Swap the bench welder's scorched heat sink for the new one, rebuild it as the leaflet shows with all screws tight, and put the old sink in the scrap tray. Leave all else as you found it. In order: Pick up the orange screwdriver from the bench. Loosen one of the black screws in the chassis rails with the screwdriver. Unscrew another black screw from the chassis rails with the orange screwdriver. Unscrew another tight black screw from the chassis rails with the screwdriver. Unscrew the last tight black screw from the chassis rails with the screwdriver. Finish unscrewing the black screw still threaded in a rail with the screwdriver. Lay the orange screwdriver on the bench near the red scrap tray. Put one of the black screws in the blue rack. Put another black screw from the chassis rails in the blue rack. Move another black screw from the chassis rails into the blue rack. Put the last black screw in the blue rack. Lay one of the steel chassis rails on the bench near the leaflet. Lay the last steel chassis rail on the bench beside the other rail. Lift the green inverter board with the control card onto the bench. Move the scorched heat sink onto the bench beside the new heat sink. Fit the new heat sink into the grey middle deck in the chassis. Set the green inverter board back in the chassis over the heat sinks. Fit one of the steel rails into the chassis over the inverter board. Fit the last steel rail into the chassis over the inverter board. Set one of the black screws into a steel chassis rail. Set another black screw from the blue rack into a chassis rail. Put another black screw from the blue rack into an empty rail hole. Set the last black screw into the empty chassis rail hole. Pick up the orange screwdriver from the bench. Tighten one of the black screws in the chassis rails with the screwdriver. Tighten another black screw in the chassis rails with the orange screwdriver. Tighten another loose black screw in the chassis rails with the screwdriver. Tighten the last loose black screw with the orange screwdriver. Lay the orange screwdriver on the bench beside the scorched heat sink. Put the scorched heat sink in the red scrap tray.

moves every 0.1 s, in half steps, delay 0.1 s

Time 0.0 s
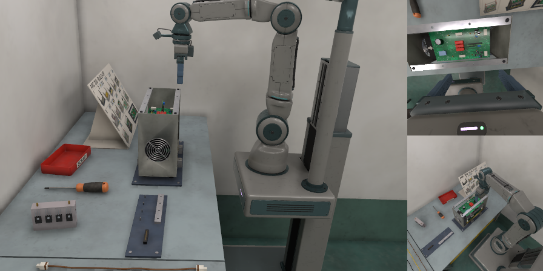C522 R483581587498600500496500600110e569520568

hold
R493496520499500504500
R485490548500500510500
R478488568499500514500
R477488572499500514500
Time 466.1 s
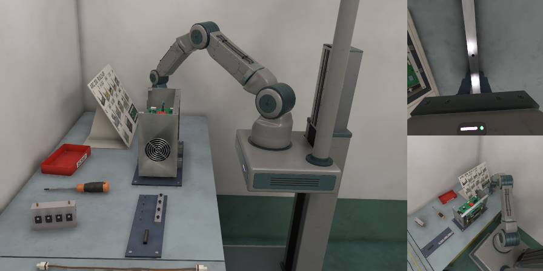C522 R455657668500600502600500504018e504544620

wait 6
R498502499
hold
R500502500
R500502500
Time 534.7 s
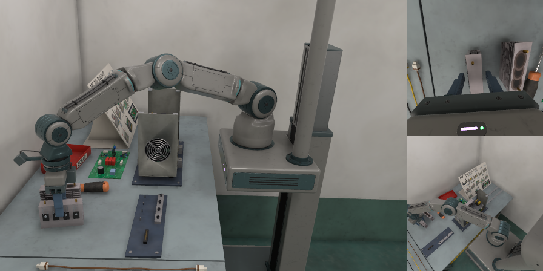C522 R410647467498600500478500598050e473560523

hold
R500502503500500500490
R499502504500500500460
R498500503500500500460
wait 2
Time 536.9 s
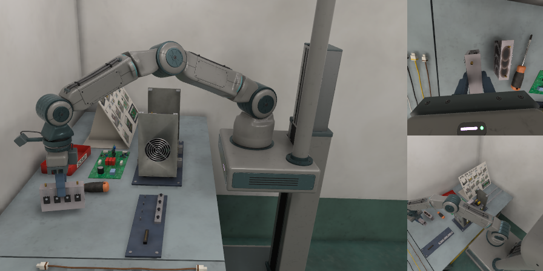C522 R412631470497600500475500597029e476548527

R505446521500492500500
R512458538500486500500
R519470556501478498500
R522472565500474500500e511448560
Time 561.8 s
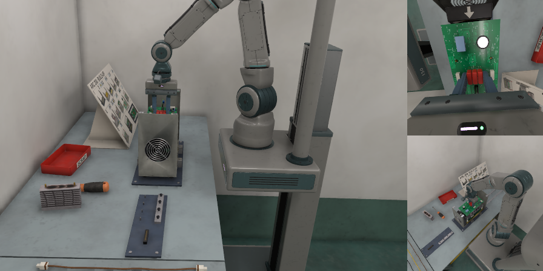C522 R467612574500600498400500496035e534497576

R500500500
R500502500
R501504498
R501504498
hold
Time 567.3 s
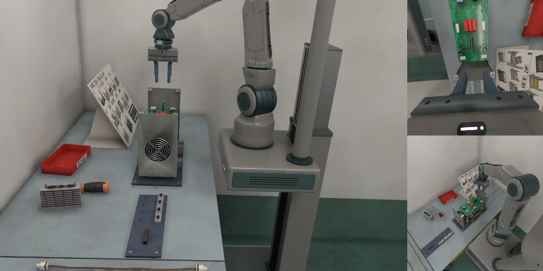C522 R465589604500600497400500496036e541496574

R490510555
R488514571e482510551
R488514571
R490510567
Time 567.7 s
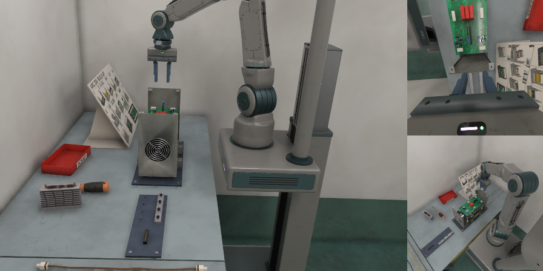C522 R463591618500600497400500496036e536498584

R489510566
R490510567
R492512566
R492526559
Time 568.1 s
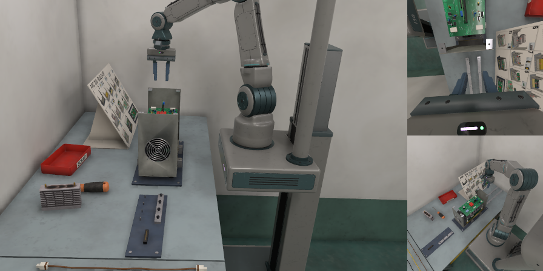C522 R461593630500600497400500496036e532501594

R491540550
R493548547
R493548547
R491546546
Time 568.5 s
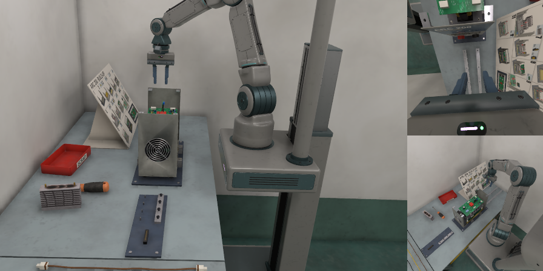C522 R459602642500600497400500496036e528506604

R490548545
R493548544
R494546542
R495544544
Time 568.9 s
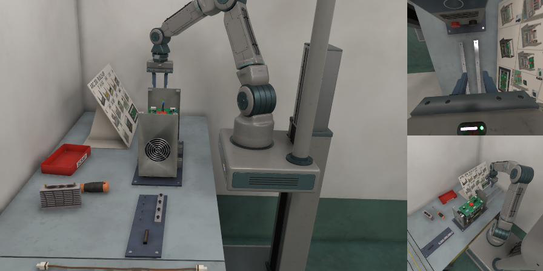C522 R458612651500600497400500496036e523512613

R495544544
R494544545
R494546542
R494548532
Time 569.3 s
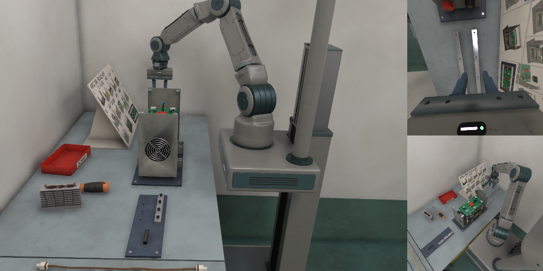C522 R456622661500600497400500496036e519519622

R494548518
R496552512
R496556512
R494556515
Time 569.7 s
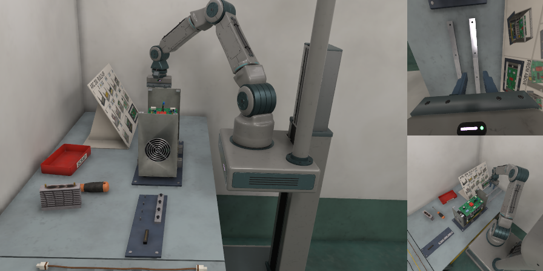C522 R455633666500600497400500496036e516526627

R497550515
R500540510
R500532503
R500528500
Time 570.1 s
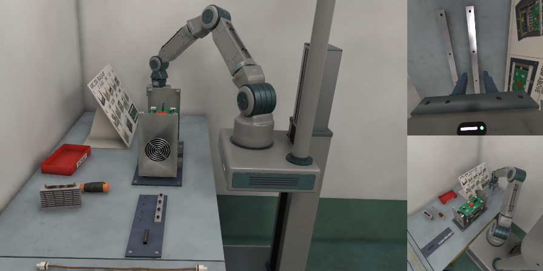C522 R455643668500600497400500496036e513531631

R501528498
R500526500
R500524500
R500516500
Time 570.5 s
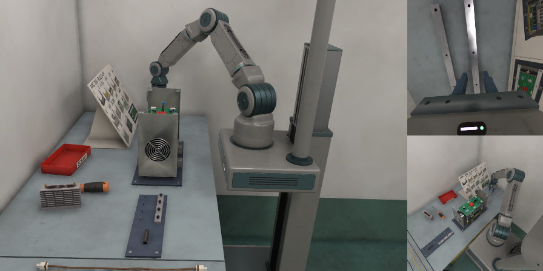C522 R455649668500600497400500496036e511534633

hold
hold
hold
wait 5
R500510500
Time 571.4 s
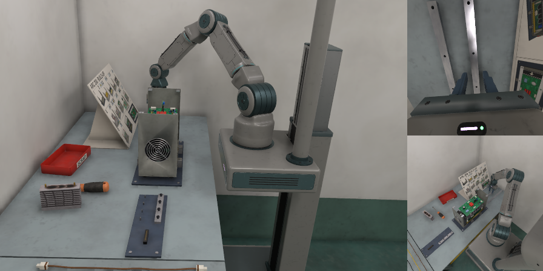C522 R455651668500600497400500496036e511535633

R500522500
R502530501
R502528501
R500518503
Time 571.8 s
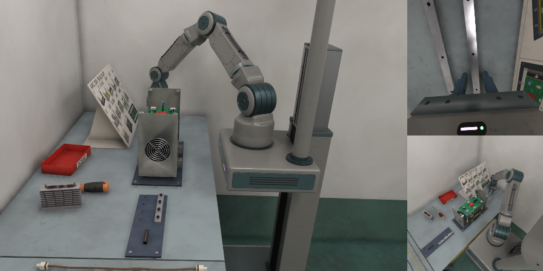C522 R455656668500600497400500496036e510538634

R500510503
R502508501
R500506500
hold
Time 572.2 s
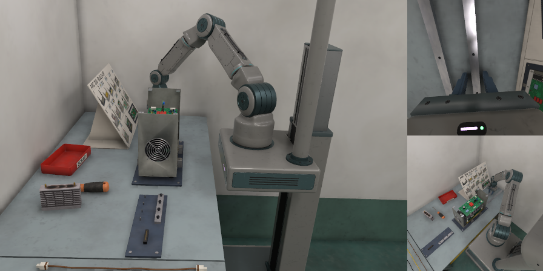C522 R455658669500600497400500496036e509539635

R500500500
hold
hold
R500500500500500500495
hold
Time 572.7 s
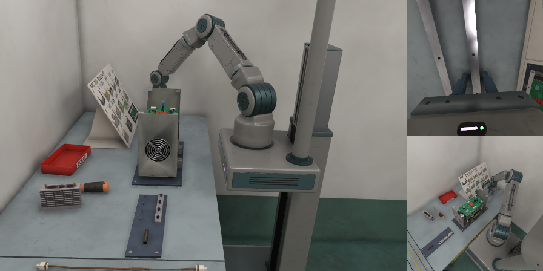C522 R455658669500600497400500496032e509539635

R500500500500500500495
hold
R500500500500500500495
hold
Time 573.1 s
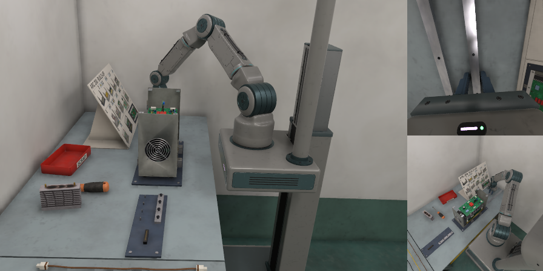C522 R455658669500600497400500496022e509539635

R500500500500500500495
hold
R500500500500500500495
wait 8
R500488500
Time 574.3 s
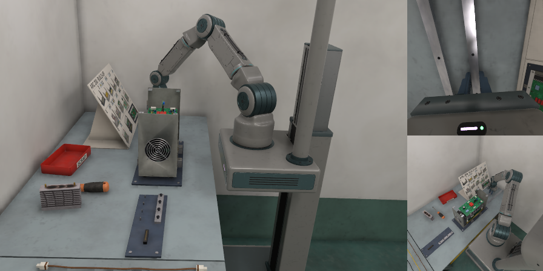C522 R455658669500600497400500496018e509539635

R500478500
R498472499
R500470497
R501456498
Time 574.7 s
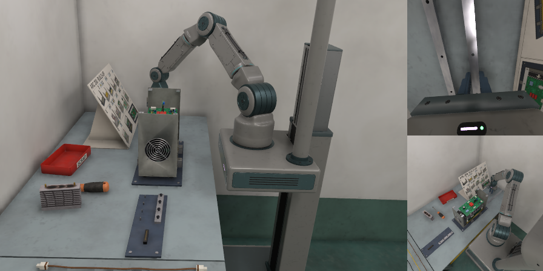C522 R455652669500600497400500496018e511536634

R501442498
R501436496
R499438494
R500436497
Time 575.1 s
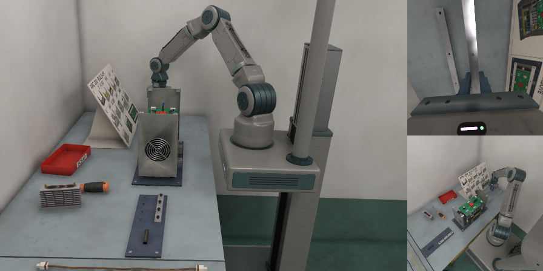C522 R455640668500600497400500496018e514529630

R499436502
R499438502
R496440499
R497438498
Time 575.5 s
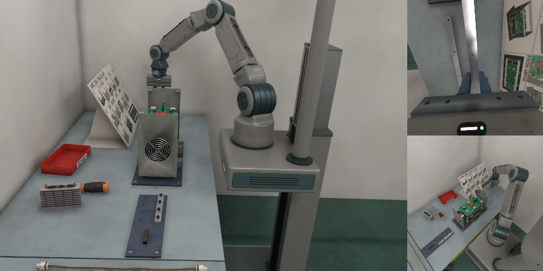C522 R454627668500600497400500496018e517523626

R501436498
R501434498
R498434496
R498440486
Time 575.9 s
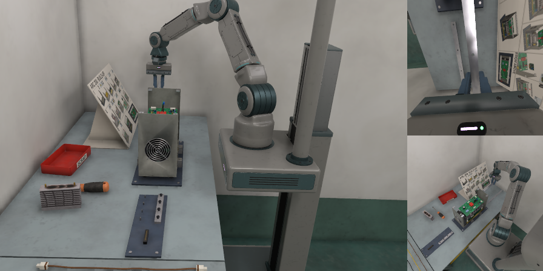C522 R454611667500600497400500496018e520518621

R499444474e517476477
R499444467
R499444467
R496442468
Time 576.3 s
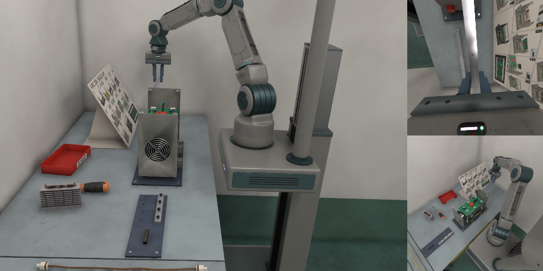C522 R454599660500600497400500496018e524513615

R496444465
R498458449
R500474433
R499482427
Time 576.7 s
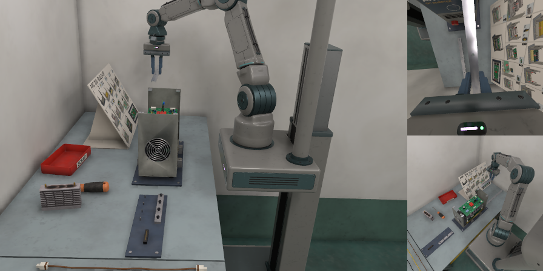C522 R454591650500600498400500496018e526507607

R498484429
R495486429
R496490428
R499494427
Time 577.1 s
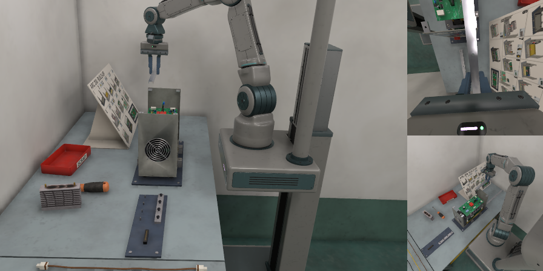C522 R453588635500600498400500496018e528503598

R502498427
R503498428
R503500428
R502500430
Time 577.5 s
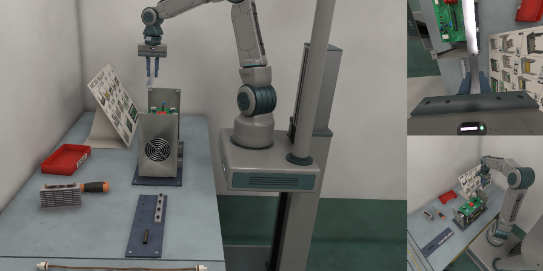C522 R453588619500600498400500496018e531500590

R499502430
R498500432
R496500430
R499500427
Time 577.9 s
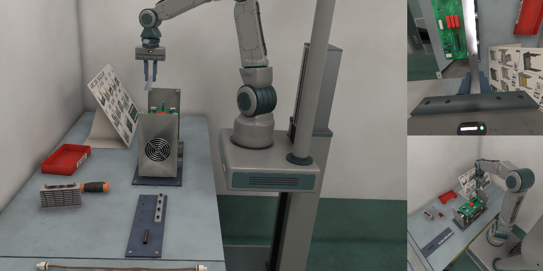C522 R453589603500600498400500496018e532498583

R502500427
R502500427
R500498428
R502500430
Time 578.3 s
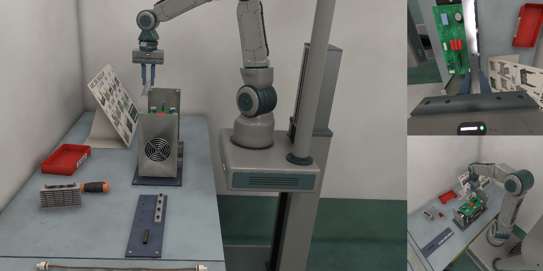C522 R453589587500600498400500496018e534497578

R504500434
R502502450
R501506468
R499510477
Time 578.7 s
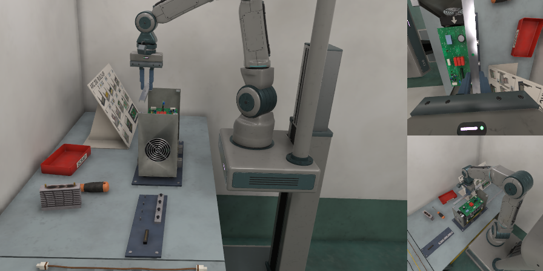C522 R454590576500600498400500496018e534497575

R501510478
R501510486
R501512496
R499514502
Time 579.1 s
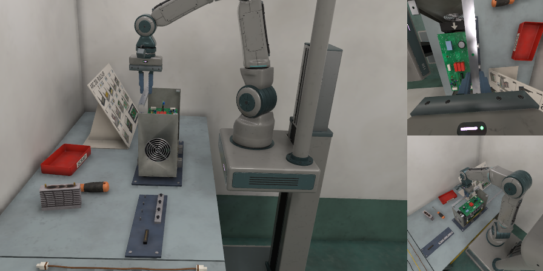C522 R454592573500600497400500496018e533497575

R499512502
R500508500
hold
hold
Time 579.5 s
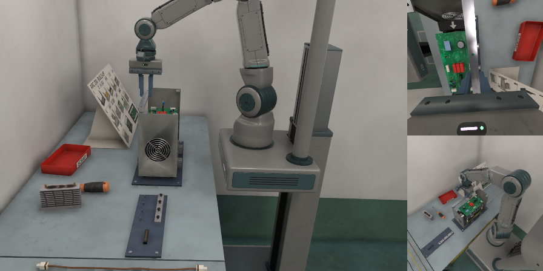C522 R453594573500600497400500496018e533497576

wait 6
R502502501
R502504501
R502506501
R500504500
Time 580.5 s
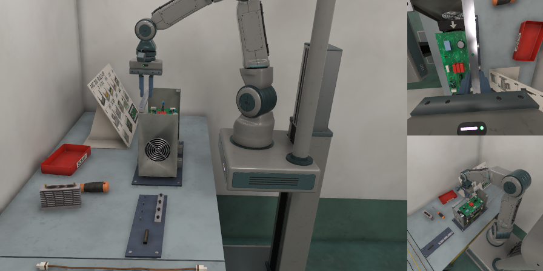C522 R454595573500600497400500496018e532497576

R500504500
R502504501
hold
hold
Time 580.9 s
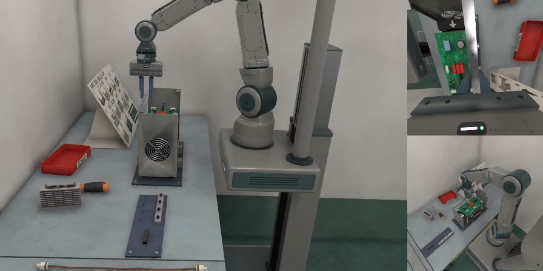C522 R454596573500600497400500496018e532497576

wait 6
R500500500
R501502498
R501504498
hold
R498502499
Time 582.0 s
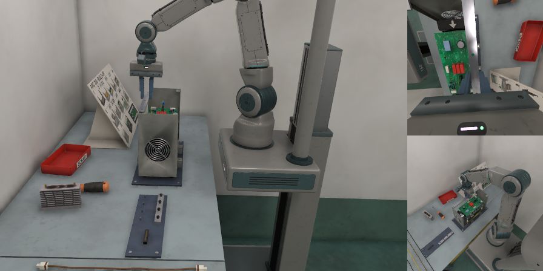C522 R454597573500600497400500496018e532497576

R498502499
R500502500
hold
hold
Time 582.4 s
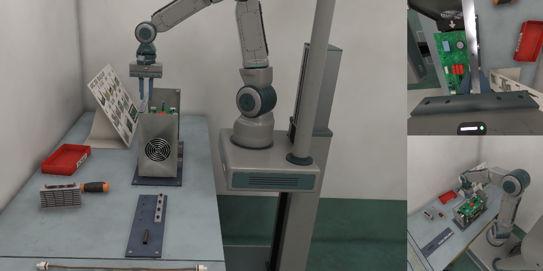C522 R454597573500600497400500496018e531497577

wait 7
R501500498
R500502500
R502502501
R502502501
R502502501
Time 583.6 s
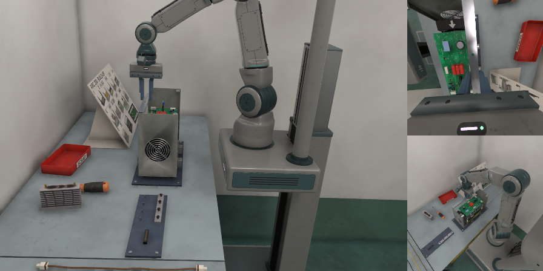C522 R454598573500600497400500496018e531498577

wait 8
R502500501
hold
R502502501
R500502500
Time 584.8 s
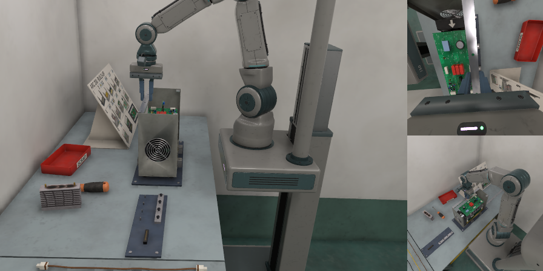C522 R454598573500600497400500496018e531498577

R500502500
R500502500
hold
R500502500
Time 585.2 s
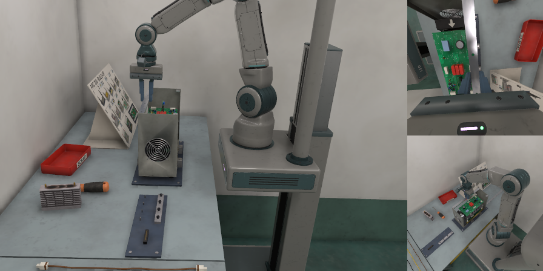C522 R454599573500600497400500496018e531498577

hold
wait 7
R499502502500500500518
hold
hold
